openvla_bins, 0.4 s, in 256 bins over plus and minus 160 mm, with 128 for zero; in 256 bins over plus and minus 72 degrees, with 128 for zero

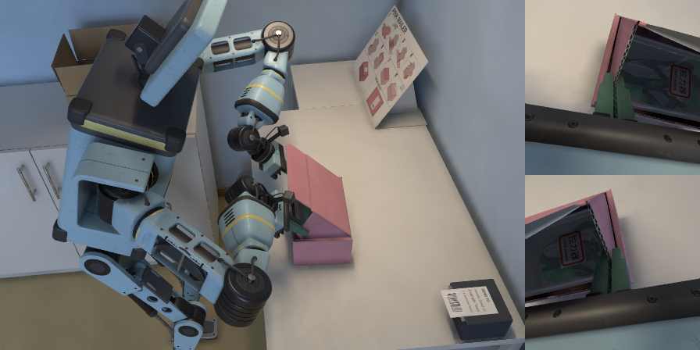R 107 144 1350, 74 48 47, -1 71 -70, 2. L 103 0 1502, 75 48 46, 5 65 -76, 2. Base. Camera 1172, -5 -73 -69

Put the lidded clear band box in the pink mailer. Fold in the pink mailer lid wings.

128 129 129 128 129 126 1 127 129 129 128 129 126 0 128 128 128
